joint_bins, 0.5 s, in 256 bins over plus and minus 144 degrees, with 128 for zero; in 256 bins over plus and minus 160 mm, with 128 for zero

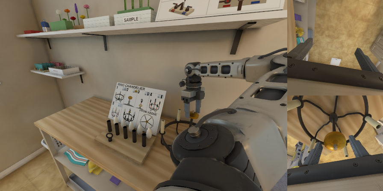R joints 58 131 -74 96 -71 89 -4, 94 -617 1082, -15 9 -98, -50 -87 0, 70. L joints 149 14 -119 76 -34 98 -130, 398 66 1328, 0 0 -100, 0 100 0, 110. Torso joints 479. Base. Head -62 24. Camera 83 -82 1387, 43 -81 -41, -88 -47 0

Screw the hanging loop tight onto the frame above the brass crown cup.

131 128 131 127 127 134 129 161 128 128 128 128 128 128 128 255 128 128 128 128 128 128
